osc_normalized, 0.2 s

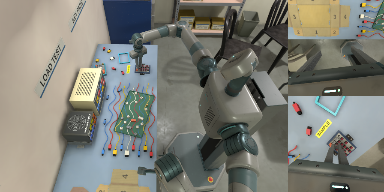R 461 -595 55, 0 1 -100, -90 -43 0, 16. L 430 335 273, 0 0 -100, 0 -100 0, 128. Base. Camera 512 476 1119, -5 -58 -81, -100 10 -1

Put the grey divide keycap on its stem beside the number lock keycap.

[0.001, -0.006, 0.001, 0.010, -0.011, 0.482, 0.80, 0.000, 0.000, 0.000, 0.000, 0.000, 0.000, -1.00, 0.000, 0.000, 0.000]
